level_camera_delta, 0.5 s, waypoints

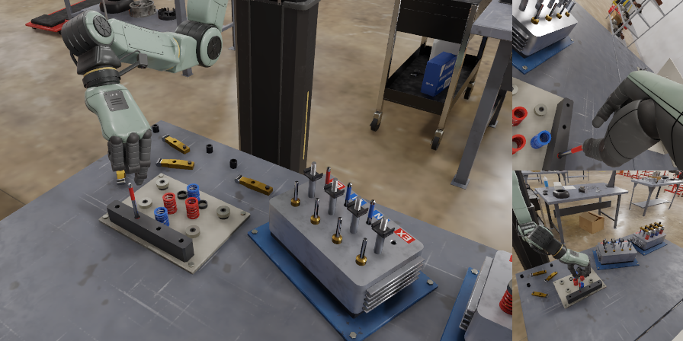R -237 530 692, -8 99 -12, 58 -5 -81, 10, tips 20 35 149, 21 77 151, 8 53 89, -13 48 79. Base. Camera 703, 0 61 79, 100 1 0

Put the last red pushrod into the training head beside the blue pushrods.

R486504503500500501501t500500500i500500500m500500500r500500499
